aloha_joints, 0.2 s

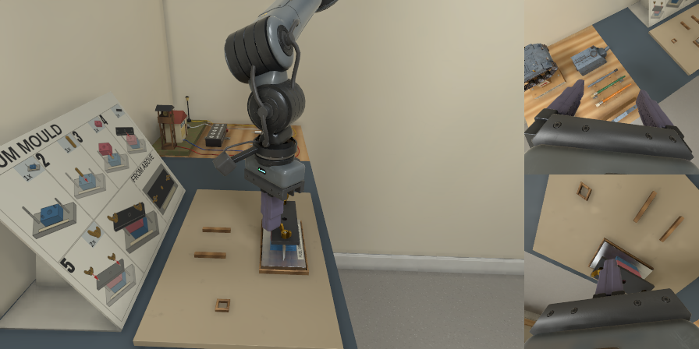R joints 68 35 -103 103 -69 -23 -67, 386 -159 104, 0 0 -100, 68 -74 0, 0. L joints -38 43 38 127 -65 -12 -139, 359 389 248, 57 -35 -74, -64 -75 -14, 94. Torso joints 724. Base. Camera 396 308 432, 2 -89 -45, -100 -3 2
[-0.661, 0.749, 0.667, 2.210, -1.141, -0.216, -2.421, 1.00, 1.192, 0.612, -1.791, 1.793, -1.199, -0.399, -1.173, 0.00, 0.724, 0.000, 0.000, 0.000]

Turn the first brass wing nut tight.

[-0.661, 0.749, 0.667, 2.211, -1.141, -0.217, -2.421, 1.00, 1.179, 0.660, -1.803, 1.866, -1.197, -0.434, -1.154, 0.00, 0.724, 0.000, 0.000, 0.000]
